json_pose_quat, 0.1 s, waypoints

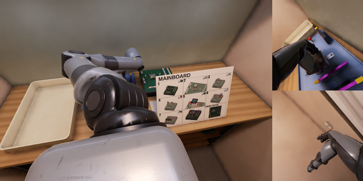R 513 -295 504, 79 61 -4, 61 -79 8, 96, tips 17 -13 122, 29 106 123, 6 107 125, -18 107 121. L 64 719 68, 0 0 -100, 100 -9 0, 51, tips 16 -11 123, 26 -78 125, 6 -78 125, -13 -40 60. Head 79 49. Camera 65 77 677, 13 64 -76, 98 -19 0
{"right": {"position": [0.513, -0.295, 0.504], "rotation": [0.198, -0.674, -0.260, -0.663], "gripper": 0.096, "thumb": [0.017, -0.013, 0.122], "index": [0.029, 0.106, 0.123], "middle": [0.006, 0.107, 0.125], "ring": [-0.018, 0.107, 0.121]}, "left": {"position": [0.064, 0.719, 0.068], "rotation": [0.000, -0.737, -0.676, -0.002], "gripper": 0.051, "thumb": [0.016, -0.011, 0.123], "index": [0.026, -0.078, 0.125], "middle": [0.006, -0.078, 0.125], "ring": [-0.013, -0.040, 0.060]}, "head": [1.377, 0.855]}

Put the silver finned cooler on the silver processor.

{"right": {"rotation": [0.195, -0.675, -0.256, -0.664]}, "left": {"position": [0.089, 0.722, 0.105], "rotation": [-0.002, -0.789, -0.614, 0.002], "gripper": 0.036, "thumb": [0.018, -0.028, 0.121], "index": [0.025, -0.068, 0.124], "middle": [0.006, -0.070, 0.123], "ring": [-0.013, -0.041, 0.058]}, "head": [1.374, 0.856]}
